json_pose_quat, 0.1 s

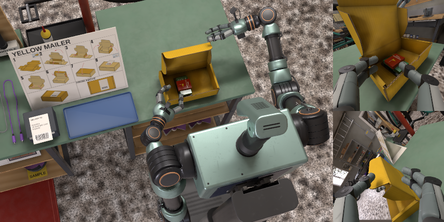R 583 -107 1059, 3 95 -30, 64 -25 -72, 59, tips 0 -39 146, 12 37 146, -12 37 146. L 439 81 920, 74 -62 -26, -67 -72 -19, 46, tips 0 32 146, 12 -31 146, -12 -31 146. Base. Camera -186 351 2583, 31 -12 -94, -27 -96 4
{"right": {"position": [0.583, -0.107, 1.059], "rotation": [0.552, -0.760, -0.266, -0.216], "gripper": 0.059, "thumb": [0.000, -0.039, 0.146], "index": [0.012, 0.037, 0.146], "middle": [-0.012, 0.037, 0.146]}, "left": {"position": [0.439, 0.081, 0.920], "rotation": [0.153, 0.715, -0.343, 0.590], "gripper": 0.046, "thumb": [0.000, 0.032, 0.146], "index": [0.012, -0.031, 0.146], "middle": [-0.012, -0.031, 0.146]}, "base": [0.000, 0.000, 0.000]}

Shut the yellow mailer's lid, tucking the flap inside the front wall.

{"right": {"position": [0.588, -0.067, 1.051], "rotation": [0.562, -0.779, -0.220, -0.170], "index": [0.012, 0.037, 0.147]}, "left": {"position": [0.436, 0.081, 0.908], "rotation": [0.151, 0.718, -0.350, 0.583], "gripper": 0.051, "thumb": [0.000, 0.037, 0.146], "middle": [-0.012, -0.031, 0.147]}}
